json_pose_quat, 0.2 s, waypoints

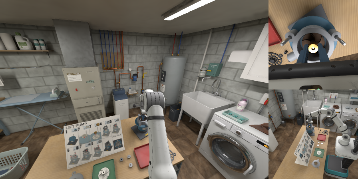R 664 -186 167, 0 0 -100, 98 -20 0, 25. Base. Camera 13 121 780, 87 -29 -39, -32 -95 0
{"arm": {"position": [0.664, -0.186, 0.167], "rotation": [0.002, -0.774, -0.633, -0.001], "gripper": 0.025}, "base": [0.000, 0.000, 0.000]}

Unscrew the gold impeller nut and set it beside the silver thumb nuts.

{"arm": {"position": [0.665, -0.186, 0.171], "rotation": [-0.002, -0.589, -0.808, -0.003], "gripper": 0.000}, "base": [0.000, 0.000, -0.001]}
